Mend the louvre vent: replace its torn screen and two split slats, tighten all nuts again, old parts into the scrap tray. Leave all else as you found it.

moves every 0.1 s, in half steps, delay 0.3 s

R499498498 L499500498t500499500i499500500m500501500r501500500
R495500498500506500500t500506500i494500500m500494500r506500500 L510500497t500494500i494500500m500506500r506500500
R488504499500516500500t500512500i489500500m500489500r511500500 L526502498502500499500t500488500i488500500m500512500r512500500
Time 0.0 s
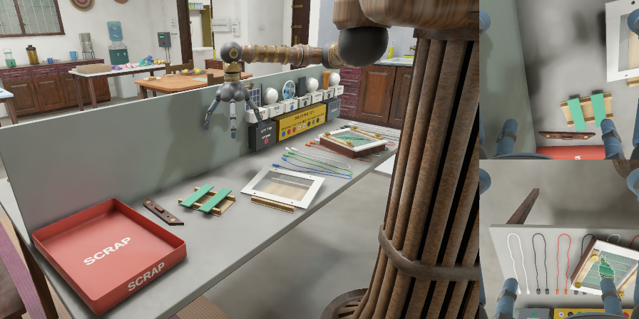C524 R719585610500600500400500498195t500390679i609500679m500609679r391500679e791527535 L489600562500600500600500502195t500610679i610500679m500390679r390500679e591537580

R480508501500528500500t500511500i489500500m500489500r511500500 L551506499504500500500t500489500i488500500m500512500r512500500
R472514503500542500500t500508500i489500500m500489500r511500500 L575510503506500499500t500492500i489500500m500511500r511500500
R462520505500556500500t500505500i489500500m500489500r511500500e477514529 L596512504508500498500t500495500i489500500m500511500r511500500e598498478
R454524507502568499500t500505500i489500500m500489500r511500500e472516534 L607514505508500498500t500495500i489500500m500511500r511500500e607494469
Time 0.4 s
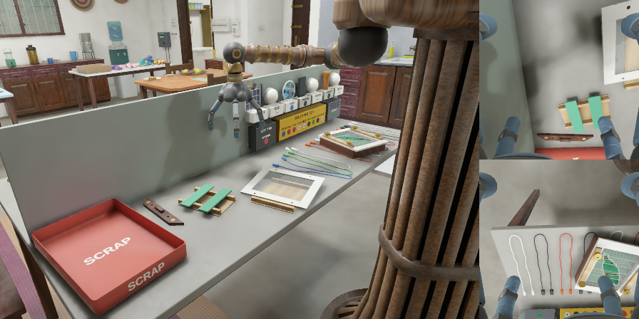C524 R718586610500600500400500507181t500400679i600500679m500600679r400500679e790528535 L493601562500600501600500502181t500600679i600500679m500400679r400500679e594537580

R448526508502578499500t500506500i489500500m500489500r511500500e469522536 L610514510507500496500t500494500i489500500m500511500r511500500e613494462
R444528508500584500500t500507500i489500500m500489500r511500500e465528538 L609514517507500496500t500493500i489500500m500511500r511500500e613496453
R442530509500588500500t500508500i489500500m500489500r511500500e462532537 L605516528507500496500t500492500i489500500m500511500r511500500e610494447
R445530510500588500500t500509500i489500500m500489500r511500500e461534535 L602518539507500496500t500491500i489500500m500512500r512500500e603492442
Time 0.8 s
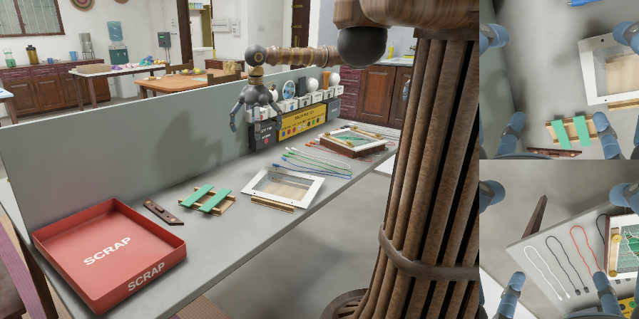C524 R710591612500600500413500550160t500408679i587500679m500587679r413500679e786531540 L515604563500600507600500502159t500592679i586500679m500414679r414500679e614537575

R444530508500586500500t500509500i489500500m500489500r511500500e461534533 L598518549509500496500t500491500i488500500m500512500r512500500e596488441
R442530509502586499500t500509500i488500500m500488500r512500500e458534532 L593518557510500497500t500491500i488500500m500512500r512500500e584486440
R442530509503588501500t500509500i488500500m500488500r512500500e457536530 L586518565510500497500t500491500i488500500m500512500r512500500
R442530509503588501500t500509500i488500500m500488500r512500500e456536529 L582518571512502496500t500491500i488500500m500512500r512500500
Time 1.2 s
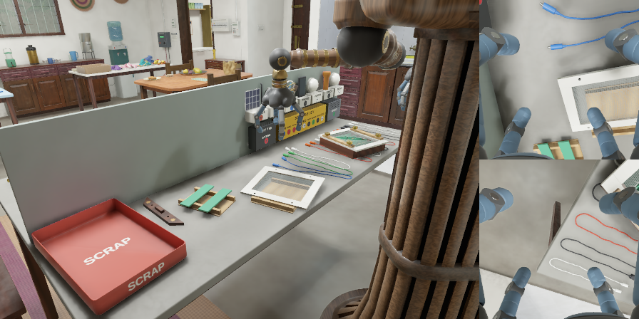C524 R698598615500600499463501593135t500418679i573500679m500573679r427500679e778537548 L539607571502599512600498502134t500581679i573500679m500428679r428500679e638536563

R444530508500586500500t500510500i488500500m500488500r512500500e453538528 L579520574512502496500t500489500i488500500m500512500r512500500
R444530508500586500500t500512500i487500500m500487500r513500500e451538527 L578518575510500497500t500488500i487500500m500512500r513500500
R442530509503588501500t500512500i487500500m500487500r513500500e453542521 L579518574510500497500t500488500i487500500m500513500r513500500
R444528508503588501500t500513500i487500500m500487500r513500500e452542520 L580518576511500499500t500487500i487500500m500513500r513500500
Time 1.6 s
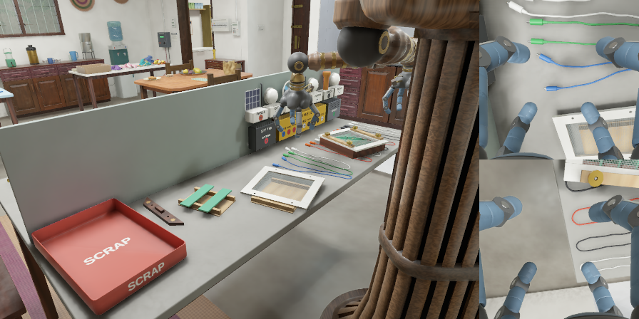C524 R685605617500600499528500596109t500430679i559500679m500559679r441500679e769544555 L558612586503598520600496501108t500569679i558500679m500442679r442500679e655533550

R450526507502586499500t500513499i487500499m500487499r513500499e453540517 L580516576511500499500t500487500i487500500m500513500r513500500
R458524505502586499500t500513499i487500499m500487499r513500499e459538512 L579516574511500499500t500487500i488500500m500512500r511500500
R464528504503582501500t500513500i494500500m500494500r506500500e462540505 L579518574510500497500t500487500i494500500m500506500r506500500
R467538505501576502500t500512500i495500500m500495500r505500500e465542502 L578518575510502497500t500487499i496500499m500504499r504500499
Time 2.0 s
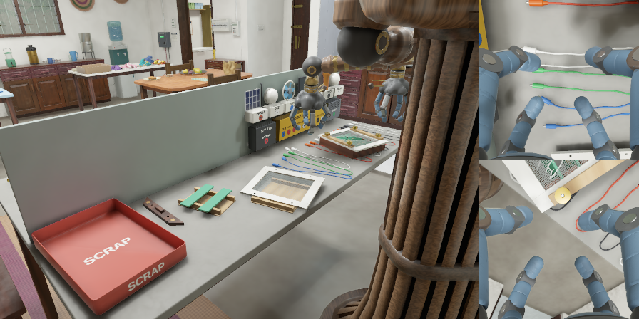C524 R674612620500600499581500558078t500446679i543500679m500543679r457500679e759553560 L576616603504597526600495502076t500553679i542500679m500458679r458500679e664532540

R472542503500566500500i499500500m500499500r501500500 L573516571511502499500t500494497i490500496m500510496r510500496
R482540500502556499500t500511495i480500492m500480492r520500492 L566516565511500499500t500483492i472500486m500528486r528500486
R493530499502542499500t500502500i499500500m500499500r501500500 L552510550508500498500t500499500i499500500m500500501r500500501
R496520497502528499500t500505498i493500497m500493497r507500497 L535506534506500499500t500492498i492500496m500508496r508500496
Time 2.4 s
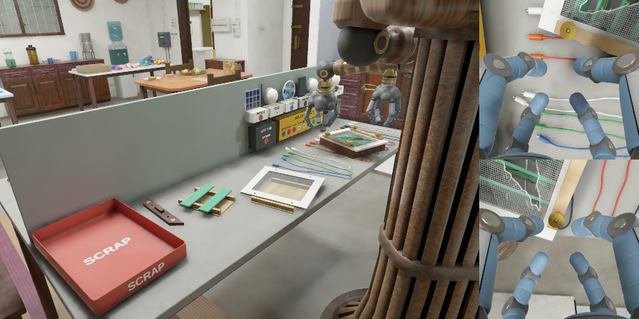C524 R666620621500600499600500502052t500463679i534500679m500534679r466500679e751561561 L594620620506595532600494501050t500536679i533500679m500466679r467500679e669532534

R498510496502516499500t500515494i482500490m500482490r518500490 L518502518t500507505i515500507m500485507r485500507
Rt500498501i503500501m500503501r497500501 Lt500503503
Rt500494504i512500505m500512505r488500505
R497498499t500491505
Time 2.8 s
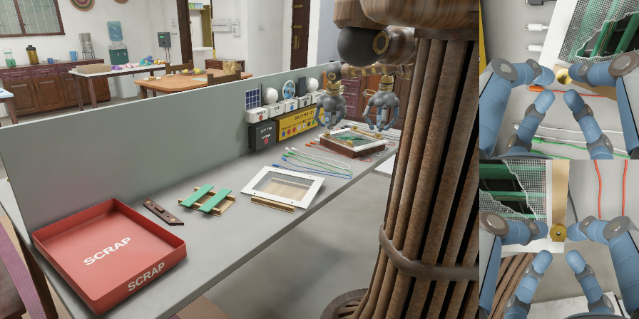C524 R665626621500600500596500473035t500470676i525500676m500525676r475500676e747568560 L605622631506593536600493501029t500528675i520500674m500479674r479500674e671534531

Ri508500503m500508503r492500503
Li501500500m500499500r499500500
hold
R497496495 L496498496
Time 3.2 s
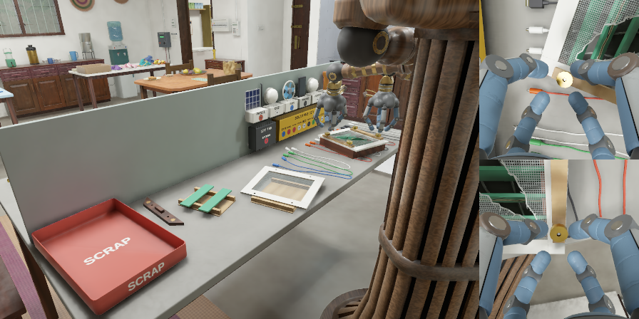C524 R665626621500600500596500472044t500468679i531500678m500531678r469500678e747569559 L605622631506593536600493501045t500533679i532500679m500468679r468500679e671534531

hold
L496498497
hold
hold
hold
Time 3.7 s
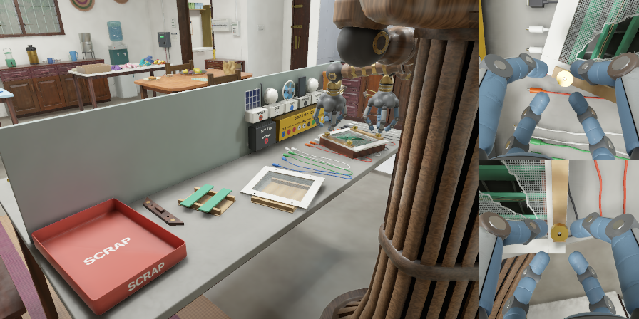C524 R665626621500600500596500472046t500467679i532500679m500532679r468500679e747569559 L605622631506593536600493501046t500533679i532500679m500467679r467500679e671534531

Le495532498
Le494566487
Le490578485
Le486578485
Le482578487
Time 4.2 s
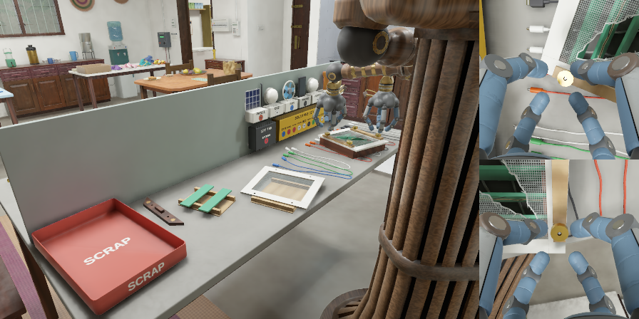C524 R665626621500600500596500472046t500467679i532500679m500532679r468500679e747569559 L605622631506593536600493501046t500533679i533500679m500467679r467500679e671536530

Re500494504 Le478578487
Le474576488
Le471572490
Le466572490
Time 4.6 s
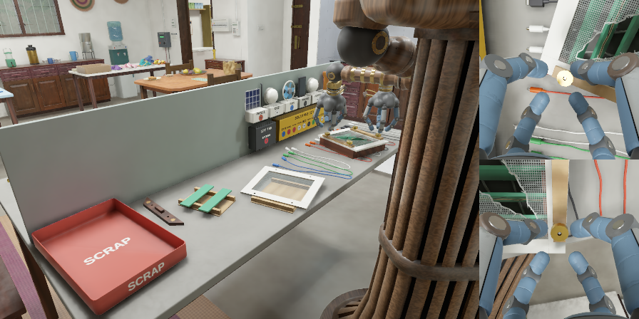C524 R665626621500600500596500472046t500467679i532500679m500532679r468500679e747569559 L605622631506593536600494501046t500533679i533500679m500467679r467500679e669553526

Le462568492
Le461566493
Le457564495
Le455560495
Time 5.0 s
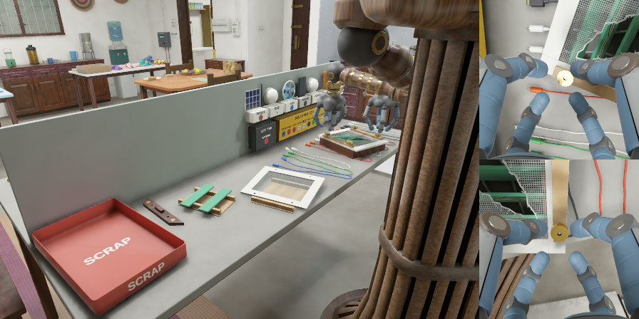C524 R665626621500600500596500472046t500467679i532500679m500532679r468500679e747568560 L605622631505593536600494501046t500533679i533500679m500467679r467500679e663569522

Le453556496
Le452554497
Le450552498
Le448548499
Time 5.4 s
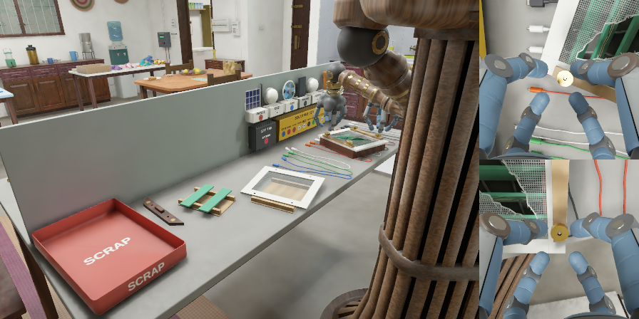C524 R665626621500600500596500472046t500467679i532500679m500532679r468500679e747568560 L605622631505593536600494501046t500533679i533500679m500467679r467500679e655583519

Le449544501
Le449540501
Le447538502
L497498499e448534503
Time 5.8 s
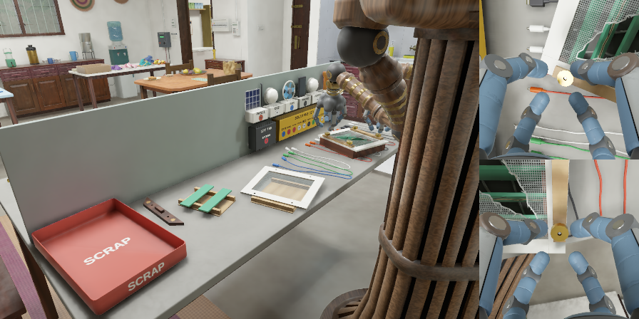C524 R665626621500600500596500472046t500467679i532500679m500532679r468500679e747568560 L605622631505593536600494501046t500533679i533500679m500467679r467500679e644595518

Le448532503
Le448528503
Le451526504
Le453524505
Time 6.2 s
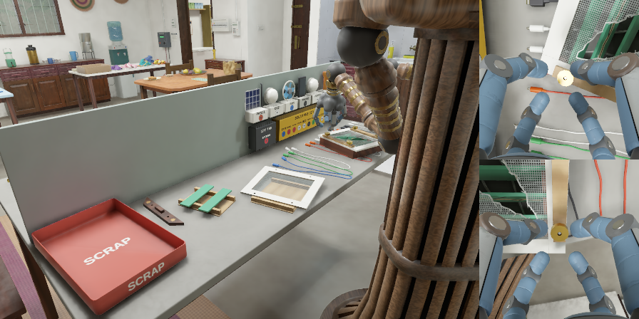C524 R665626621500600500596500472046t500467679i532500679m500532679r468500679e748568560 L605622631505593536600494501046t500533679i533500679m500467679r467500679e633603517

Le453520505
Le455518504
Le455516504
Le458514505
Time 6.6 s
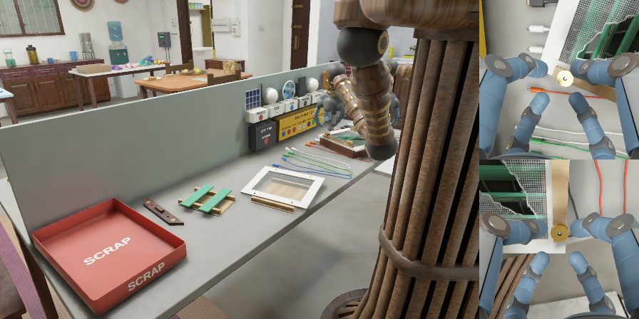C524 R665626621500600500596500472046t500467679i532500679m500532679r468500679e748568560 L605622631505593536600494501046t500533679i533500679m500467679r467500679e622610518

Le460512504
Le461510506
Le461510506
Le463508507
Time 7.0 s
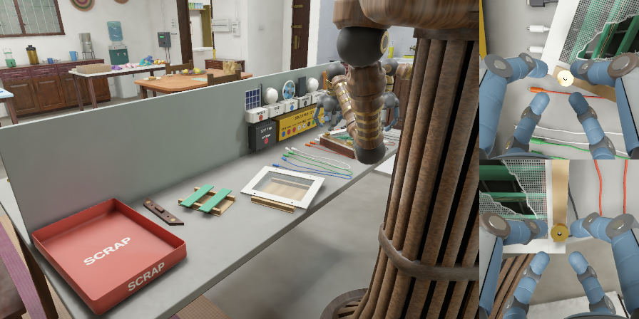C524 R665626621500600500596500472046t500467679i532500679m500532679r468500679e748568560 L605622631505593536600494501046t500533679i533500679m500467679r467500679e612613518

Le465506506
Le471504505
hold
hold
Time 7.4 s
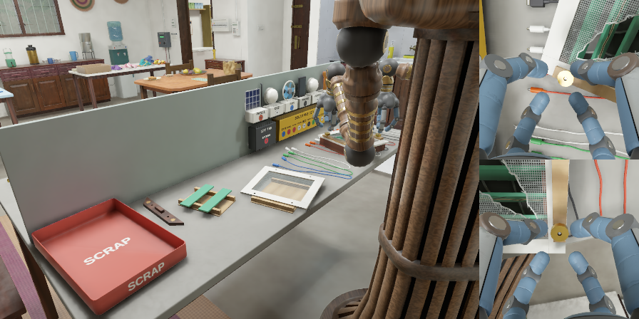C524 R665626621500600500596500472046t500467679i532500679m500532679r468500679e748568559 L605622631505593536600494501046t500533679i533500679m500467679r467500679e604616519

L499500498502514504500
L499500498503530510500
L498500496503548519500
L498498496504566525500
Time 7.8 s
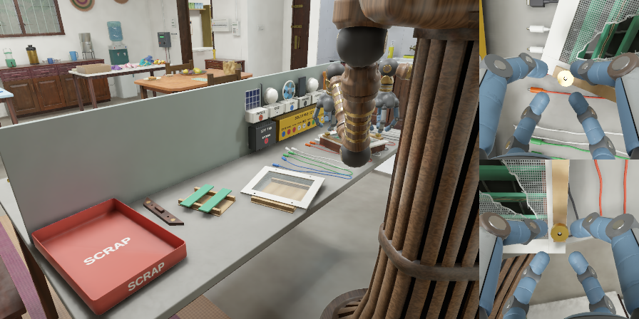C524 R665626621500600500596500472046t500467679i532500679m500532679r468500679e748568559 L605622631506593537600494500046t500533679i533500679m500467679r467500679e600616519

L497500499504582531500
L497500499506592535500
L497500499507594537500
L499498498506594535500
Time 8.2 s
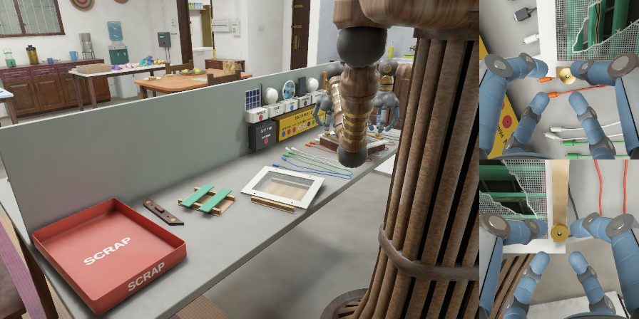C524 R665626621500600500596500472046t500467679i532500679m500532679r468500679e748568559 L605622631506593536591510459046t500533679i533500679m500467679r467500679e598617519

L499498498506592535500
L499500498506592535500
L499500498505594538500
L499500498505594538500
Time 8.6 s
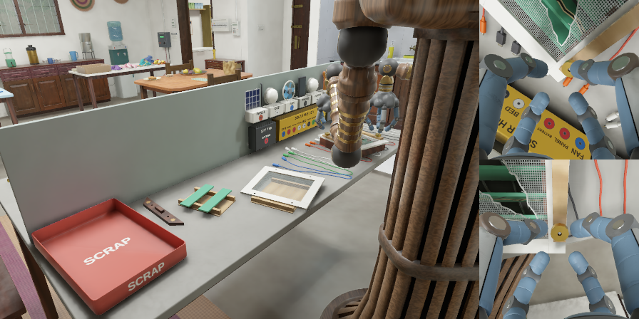C524 R665626621500600500596500472046t500467679i532500679m500532679r468500679e748568559 L605623631507593536537531412046t500533679i533500679m500467679r467500679e592617520

L499500498506592535500
L499500498506592535500
L499500498506594535500
L499500498504594536500
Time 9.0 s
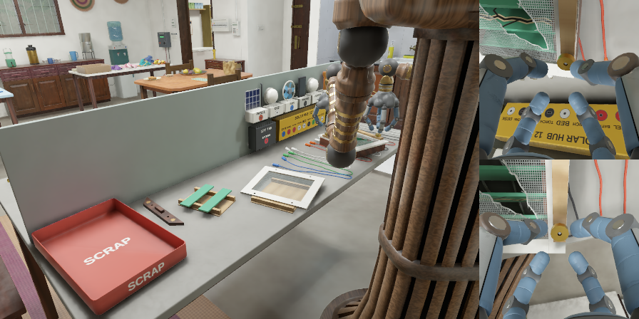C524 R665626621500600500596500472046t500467679i532500679m500532679r468500679e748568559 L605623631506593536462535414046t500533679i533500679m500467679r467500679e588617521

L499500498504592536500
L499498498506592535500
L499498498506594535500
L499500498506594535500
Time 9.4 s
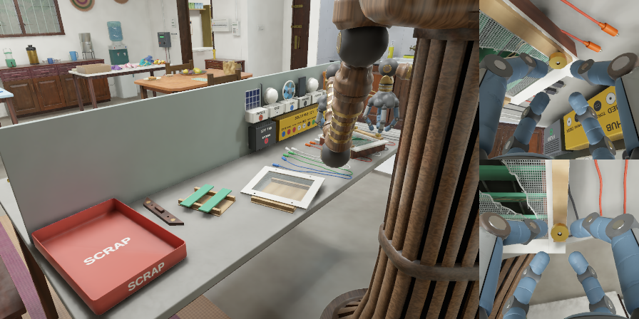C524 R665626621500600500596500472046t500467679i532500679m500532679r468500679e748568559 L605623631506593535409520463046t500533679i533500679m500467679r467500679e583617522

L499500498506592535500
L497500499506592535500
L499498498506594535500
L499500498506594535500e483498506
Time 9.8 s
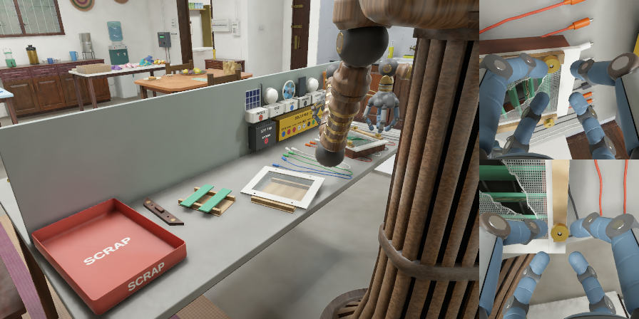C524 R665626621500600500596500472046t500467679i532500679m500532679r468500679e748568559 L605624631506593535406494533046t500533679i533500679m500467679r467500679e578617523

L499500498507594537500
L499500498503588532500
L499500498493562521500
L500502500482538513500
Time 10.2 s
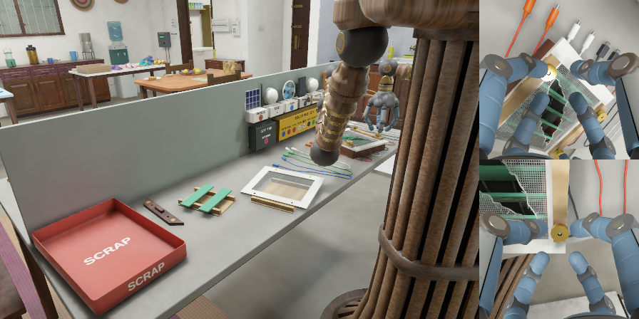C524 R665626621500600500596500472046t500467679i532500679m500532679r468500679e748568560 L605624631506593535454471584046t500533679i533500679m500467679r467500679e574617524

L501502502479528511500e481464552
L504500503480526510500e450452561
R499498498 L501502502479524508500e420440564
L495504498479522506500e423436561
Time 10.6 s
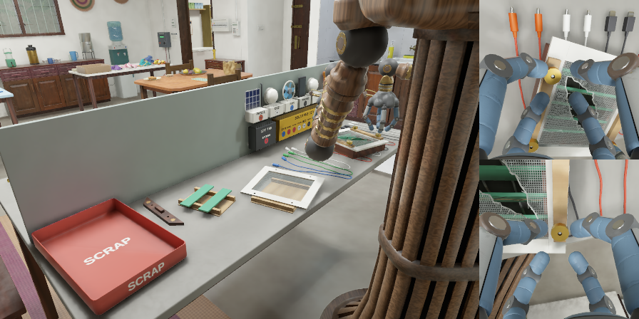C524 R665626621500600500596500472046t500467679i532500679m500532679r468500679e748568560 L605625631505597526499474597046t500533679i533500679m500467679r467500679e570614529

L493504499480522505500e441438556
L497502499481520503500e459444547
L500500500483516502500e471450541
L500498500489510501500
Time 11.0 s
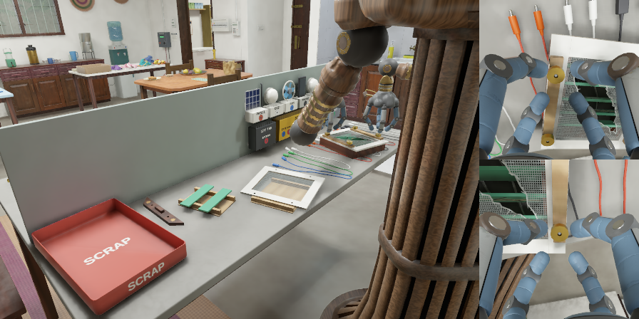C524 R665626621500600500596500472046t500467679i532500679m500532679r468500679e748568559 L605626631501599510518490598046t500533679i533500679m500467679r467500679e557602542

hold
hold
hold
hold
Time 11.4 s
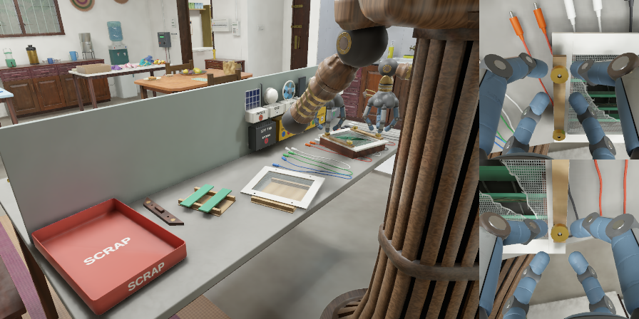C524 R664626621500600500596500472046t500467679i532500679m500532679r468500679e748568560 L605627631499600500528500596046t500533679i533500679m500467679r467500679e550593550

hold
L501500497
hold
L501498497
hold
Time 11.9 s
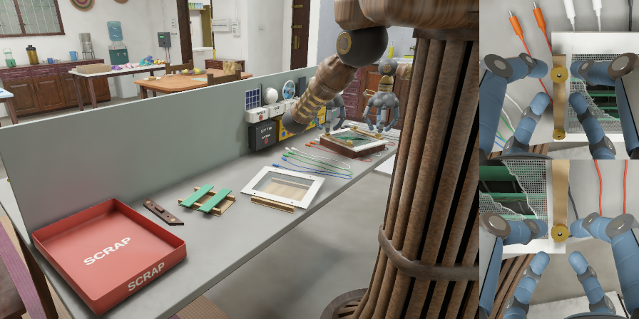C524 R664626621500600500596500472046t500467679i532500679m500532679r468500679e748568560 L605626631500600500528500596046t500533679i533500679m500467679r467500679e550593550

hold
Le493490508
Le478478513
L499498498e466466517
Le462460519
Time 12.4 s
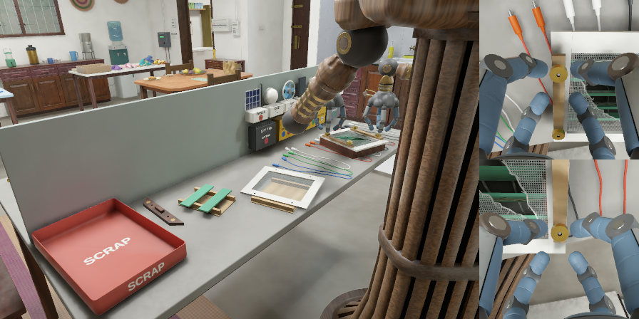C524 R665626621500600500596500472046t500467679i532500679m500532679r468500679e748568560 L605627631500600500528500596046t500533679i533500679m500467679r467500679e550593550

Le463458521
L499498498e465456520
Le465452520
Le468450521
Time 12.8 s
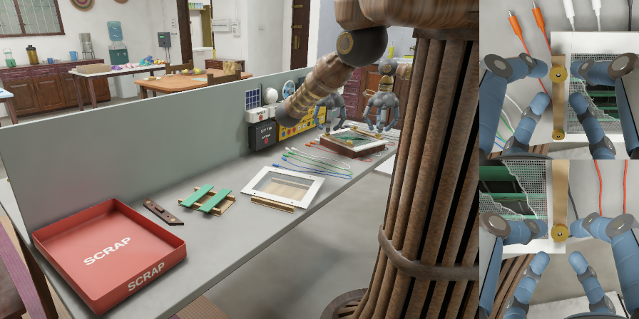C524 R664626621500600500596500472046t500467679i532500679m500532679r468500679e748568560 L605627631499600500528500596046t500533679i533500679m500467679r467500679e544587552

Le470450520
Le472446521
Le475442521
Le477440521
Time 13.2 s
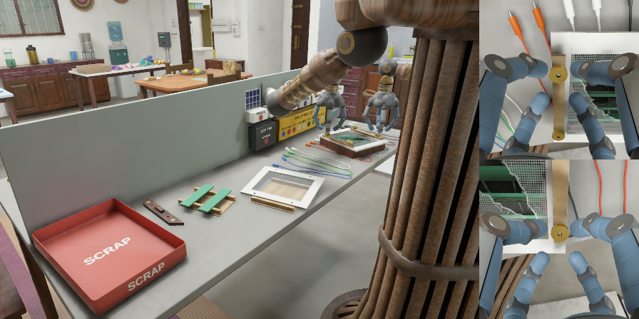C524 R664626621500600500596500472046t500467679i532500679m500532679r468500679e748568559 L605627631499600500528500596046t500533679i533500679m500467679r467500679e536577556

Le479440521
Le484438521
Le487438520
Le492436520
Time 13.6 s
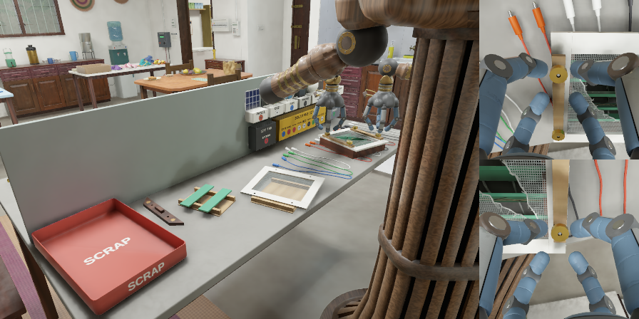C524 R664626621500600500596500472046t500467679i532500679m500532679r468500679e748568559 L605627631499600500528500596046t500533679i533500679m500467679r467500679e529565560

Le494436519
Le498438519
Le502460513
hold
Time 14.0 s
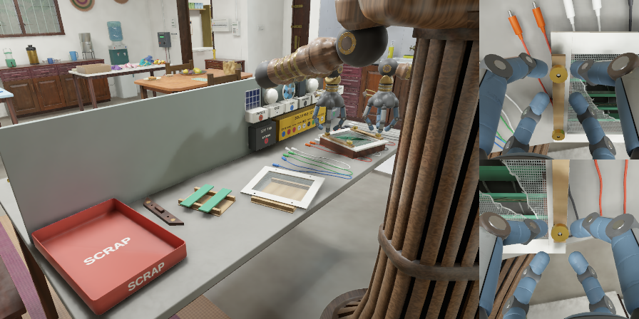C524 R664626621500600500596500472046t500467679i532500679m500532679r468500679e748568559 L605627631499600500528500596046t500533679i533500679m500467679r467500679e525551564

hold
R499514498t500502500i499500500m500499500r501500500 L499514498t500499500i499500500m500501500r501500500
R500530500t500502499i498500499m500498499r502500499 L499528498t500498499i498500499m500503499r503500499
R500534500t500505497i493500497m500493497r507500497 L501532497t500495498i493500497m500508497r508500497
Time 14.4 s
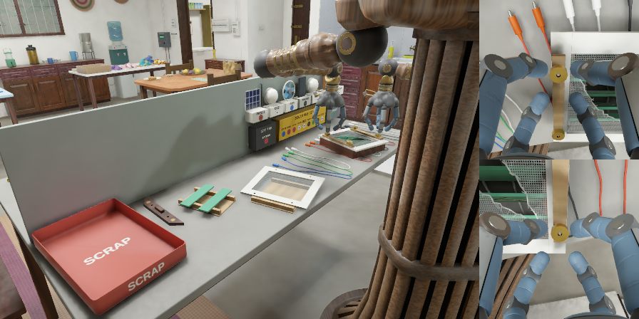C524 R664626621500600500596500472046t500467679i532500679m500532679r468500679e748568560 L605627631500600500528500596046t500533679i533500679m500467679r467500679e524542566

R502528499501500502500t500504500i496500500m500496500r504500500 L501526497t500496500i496500500m500504500r504500500
R501516497t500508501i492500501m500492501r508500501 L499516498t500492501i492500501m500508501r508500501
Rt500508502i492500502m500492502r508500502 Lt500496501i497500501m500502501r502500501
Rt500502499i496500499m500496499r504500499 Lt500497499i495500498m500506498r506500498
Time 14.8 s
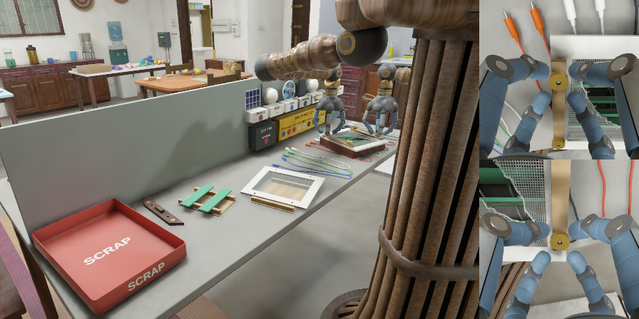C524 R664632622500600500596500472038t500471677i528500677m500528677r472500677e747571558 L605632631500600500528500596037t500529678i529500677m500472677r472500677e525545566

Rt500501500i499500500m500499500r501500500 Lt500498500i499500500m500502500r502500500
Rt500502499i497500499m500497499r502500499 Lt500496501i497500501m500503501r504500501
Rt500507498i491500497m500491497r508500497 L501498497m500498501
Rt500510496i486500494m500486494r513500494 Lt500499500i500500499m500501500r501500500
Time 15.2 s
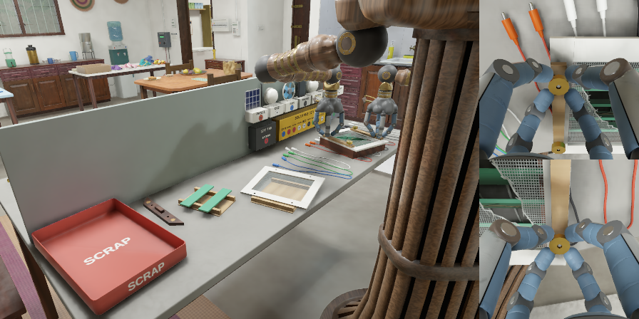C524 R665634621500600500596500472027t500477678i523500679m500523679r478500678e747572557 L605634631500600500528500596027t500524678i523500677m500477678r477500678e525546566

R499498498500498500500t500510495i484499492m500484492r514500493 L501500497500498500500t500496497i495500497m500507497r506500496
R499498498500486500500i485499492e499488507 L500500496500486500500t500493495i490500494m500512494r511500493
R499498498500472500500t500508496i488499493m500488493r511500494 L499500498500472500500t500491494i487500493m499514492r513500492
R498498496500464500500t500506497i490498495m500490495r509501496 L499498498500464500500t500492496i490499495m498512494r510500495e505504502
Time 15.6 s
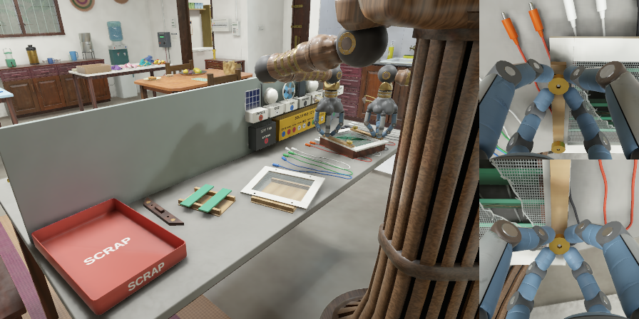C524 R665634621500600500596500472023t500479678i522501679m500522679r479500678e747572557 L605633631500600500528500596025t500522680i523500679m500477679r478500679e525546566

R498498496498464501500i490496495m501490495 L499498498500464500500t500494497i491499496m495510495r508501496
R501498497498464501500t500507497i488494494m502489495r511503495 L499498498500464500500t500493497i489499495m494512494r509501496
R501498497500464500500t500509495i486493493m503489494r511503494e502482508 L497498499502462499500t500492496i487499494m492514493r509501495
R501498497500464500500t500510495i486494493m502488494r512502494 L497498499502460499500t500491496i485498493m490515493
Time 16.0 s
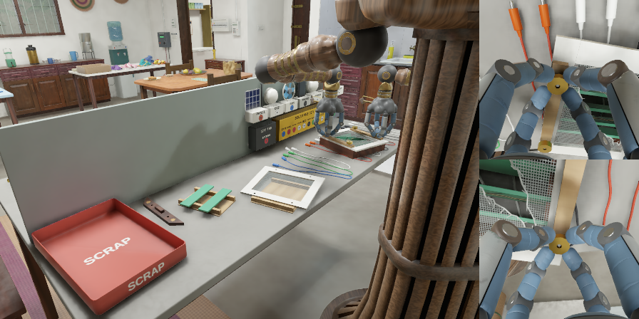C524 R664634621500600500600500493022t500479678i522504679m499521678r479499678e748570559 L605634631500600500508500600024t500521678i523501678m507477679r482499677e525547565

R501498497500464500500m500489494 L497498499500460500500m486515492
R501498497500464500500 L496498500501460502500m485516493
R502498495500464500500 L496498500501460502500
R502500495500464500500e500484509 L496498500501458502500e505506502
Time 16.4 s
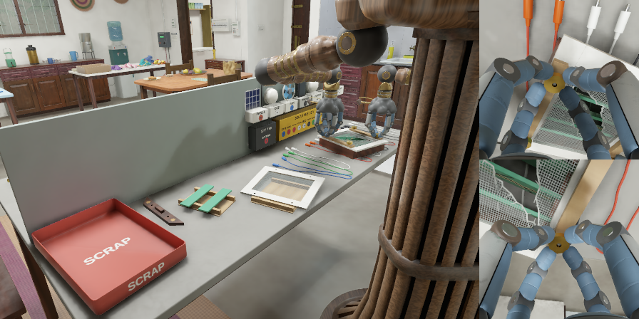C524 R664634622500600500598500520021t500479679i522501679m501519678r481500678e749567560 L605634631501600500482501598024t500520678i526503679m516476678r486500675e525548565

R502500495497464499500 L496498502503456501500
R503498496499464498500i485494492r510501495 L496496502503456501500
R499498498500464500500 L502498499500460500500i488497494m483513494r506499497
R499498498500466500500t500509495i487498493m502487493r512499494 L504498498500462500500i491498495r511498494
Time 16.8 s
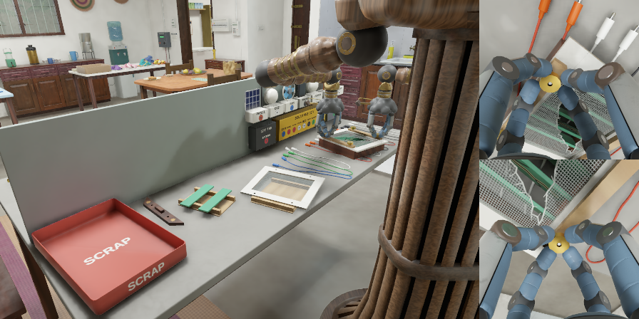C524 R664633622500600500589500546021t500479679i522501679m501519678r481500678e750564561 L605634630500600499457501590020t500516677i528504680m523476677r490500672e525550564

R499498498500466500500e497484508 L504498498503462501500m489512494r511496494
R499498498500464500500 L504498498503462501500t499496497i491499495m493512494r511495494
R499498498500464500500i488500494 L504500498500464500500e508506503
R496498497501464502500 L504498498500464500500t499495497m494512494
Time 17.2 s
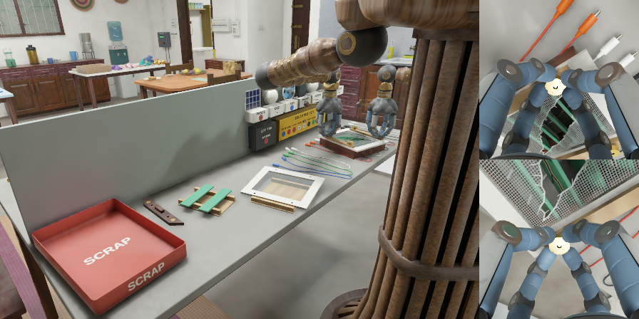C524 R665634621500600500573500568021t500480678i520498678m500521678r480501678e750562562 L604634631500600500433500574018t500516677i522503678m512478678r484503675e525552564

R496498497499464503500 L504498498500464500500t499495497i491498496m495511495
R499498498498464501500i488501493r512498493e496484509 L504498498500464500500t498495497r511495494
R497498499500468500500 L503498496500466500500t498495497i491498496
R496498497500480500500 L503498496500480500500t498495497i491498496r511495494
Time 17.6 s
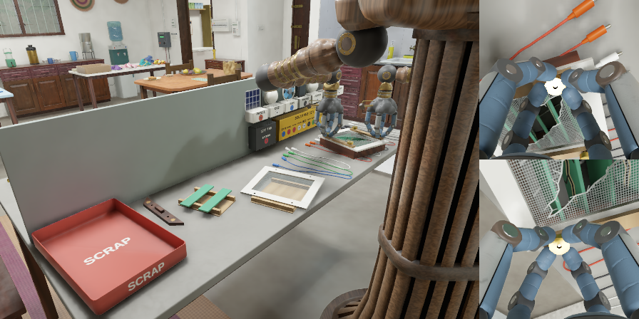C524 R665634621500600500552500585021t500480678i520498678m499521678r480501678e751559563 L604634631500600500415500553018t500517676i522505678m513479677r485503675e525554563

R498498496 Lt498495498
Lt498495498
L505498497502500499500t498495498
Lt498495497r511495493
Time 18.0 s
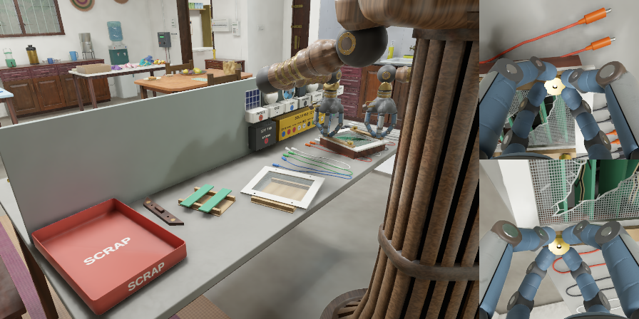C524 R665634621501600499535501594021t500480678i519499677m499520678r480500678e751556564 L604634631499600500406499535018t500517676i523505678m514479677r485502675e526556563

Lt498495497
Rt500507496i492500496m503490495r510499495 Lt499496498i494499497m496508497r509496495
Rt500502499i497500499m501497499r503500499 Lt500499500i498500499m498503499r503499499
Rt500499500i501500500m500501500r499500500 Lt500501500i501500500m500499500r499500500
Rt500499500i501500500m500501500r499500500 L503500496499502498500t500501500r499500500
R499498498t500498500i502500500m500501500r499500500 L503498496t500502500i501499500m499498500r498499500
R499492498t500498500i502500500m500502500r498500500 L503492496t500502500i502499500m499497500r498499500
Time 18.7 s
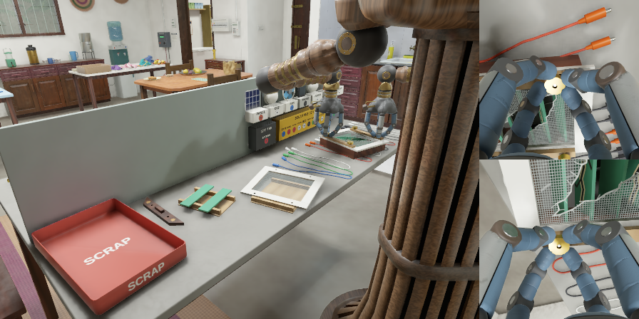C524 R665633621500600499535501594022t500480678i520500678m499521678r479500678e751556564 L604634631499600500406499535019t500518677i524506679m515479677r485503675e526556563

R499484498t500494500i506500500m500506500r494500500 L503486496t500507500i506498500m497494501r493499501
R501484497500506500500t500492500i508500500m501508499r491500499 L501484497500504500500t500511500i509496499m492493501r488498502
R501486497502514499500i507500501m501506500r493500500 L499486498500510500500t500510501i506496500m490494501r489498503
R502490499502534499500i505500501e496504500 L499490498500524500500t500505502i502497501m492496501
